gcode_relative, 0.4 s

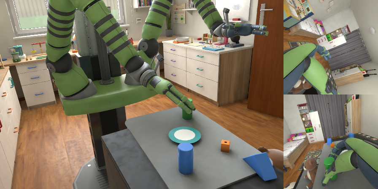R 614 102 43, 43 58 -70, 90 -37 24, 54, tips 15 7 146, 23 76 144, 6 76 144. L 536 415 258, 67 -73 9, -74 -66 14, 118, tips 15 27 141, 23 -110 144, 6 -110 144. Camera 1176 -299 364, -86 36 -36, 42 91 -8

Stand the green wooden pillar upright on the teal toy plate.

T1 G91 G1 X0.0 Y0.0 Z0.0 A0.0 B0.0 C0.0 S40.7
T1 M100 (thumb) 0.1 4.6 -0.1
T1 M100 (index) 0.0 -4.1 0.0
T1 M100 (middle) 0.0 -5.6 0.0
